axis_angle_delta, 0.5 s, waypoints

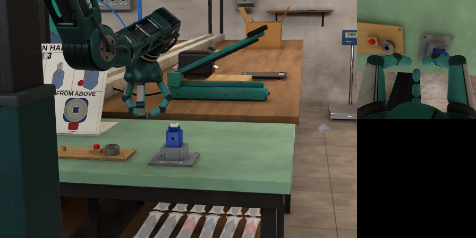R 508 -60 107, 2 -2 -100, -37 -93 1, 25, tips 0 -21 137, 18 10 137, -18 10 137. Base. Camera -844 -527 393, 94 27 -20, 27 -96 -2

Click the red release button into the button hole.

position: 0.5 14.1 -5.5; rotation: 0.04 0.08 1.00 24.4; gripper: 2.4; thumb: 0.0 0.0 0.0; index: -0.1 0.0 0.0; middle: 0.1 0.0 0.0
base: 0.0 0.0 0.0
